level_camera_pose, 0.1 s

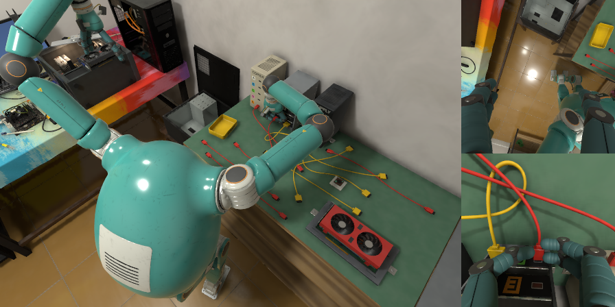R 170 891 891, 15 98 13, -77 4 63, 9, tips 0 -13 130, 12 11 130, -12 14 131. L -474 501 865, 0 100 0, 91 0 -41, 126, tips 0 75 145, 12 -74 147, -12 -74 147. Base. Camera 1722, -3 79 62, 100 4 0
R542723473515598513423504563009t500500500i500500500m500500500 L381625466500600500591500459126t500500500i500500500m500500500 B500500500

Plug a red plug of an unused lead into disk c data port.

R544723474516598513423504563000t500512493i500492496m500488494 L382625467500600500591500459126
